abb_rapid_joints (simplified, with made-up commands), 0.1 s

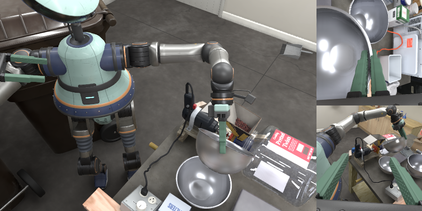R joints 75 33 -11 114 -57 85 -5, 291 -77 536, -8 96 -28, 99 10 7, 80. L joints 119 79 -93 95 -92 70 81, 533 442 372, 71 -6 -70, 62 -43 66, 4. Torso joints 371. Camera 902 191 1031, -65 9 -75, 13 99 1
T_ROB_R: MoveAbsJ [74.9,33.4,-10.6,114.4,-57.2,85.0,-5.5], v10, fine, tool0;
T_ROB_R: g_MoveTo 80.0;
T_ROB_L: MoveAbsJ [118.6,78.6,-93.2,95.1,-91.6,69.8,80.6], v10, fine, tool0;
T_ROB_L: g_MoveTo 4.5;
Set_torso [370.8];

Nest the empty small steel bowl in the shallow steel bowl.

T_ROB_R: MoveAbsJ [74.9,33.4,-10.5,114.4,-57.2,85.0,-5.4], v10, fine, tool0;
T_ROB_L: MoveAbsJ [114.5,71.9,-96.2,96.6,-100.1,71.4,87.0], v400, fine, tool0;
T_ROB_L: g_MoveTo 0.2;
